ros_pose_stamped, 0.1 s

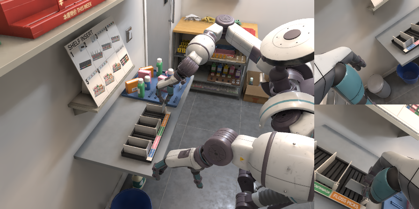R 669 -59 146, -1 5 -100, 100 3 -1, 0, tips 21 49 153, 30 66 155, 6 68 154. L 439 506 262, 0 0 -100, -100 0 0, 119, tips 22 14 152, 30 -130 154, 6 -130 154. Base. Camera 342 1014 972, 26 -75 -61, -95 -33 0
right_pose: {position: {x: 0.6686, y: -0.0594, z: 0.1455}, orientation: {x: -0.696, y: -0.718, z: -0.016, w: 0.021}}
right_gripper: {position: 0.0000}
right_thumb: {thumb_x: 0.0213, thumb_y: 0.0488, thumb_z: 0.1528}
right_index: {index_x: 0.0297, index_y: 0.0657, index_z: 0.1546}
right_middle: {middle_x: 0.0058, middle_y: 0.0675, middle_z: 0.1537}
left_pose: {position: {x: 0.4386, y: 0.5057, z: 0.2621}, orientation: {x: 0.707, y: -0.707, z: -0.001, w: 0.000}}
left_gripper: {position: 0.1190}
left_thumb: {thumb_x: 0.0215, thumb_y: 0.0137, thumb_z: 0.1519}
left_index: {index_x: 0.0299, index_y: -0.1297, index_z: 0.1536}
left_middle: {middle_x: 0.0058, middle_y: -0.1302, middle_z: 0.1545}
base: {forward: 0.0000, left: 0.0000, turn_left: 0.000}

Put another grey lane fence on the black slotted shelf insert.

right_pose: {position: {x: 0.6713, y: -0.0352, z: 0.1330}, orientation: {x: -0.695, y: -0.718, z: -0.019, w: 0.021}}
right_gripper: {position: 0.0002}
right_thumb: {thumb_x: 0.0244, thumb_y: 0.0709, thumb_z: 0.1439}
right_index: {index_x: 0.0289, index_y: 0.0499, index_z: 0.1477}
right_middle: {middle_x: 0.0066, middle_y: 0.0622, middle_z: 0.1515}
left_pose: {position: {x: 0.4385, y: 0.5057, z: 0.2621}, orientation: {x: 0.707, y: -0.707, z: 0.000, w: 0.001}}
base: {forward: 0.0000, left: -0.0001, turn_left: 0.000}
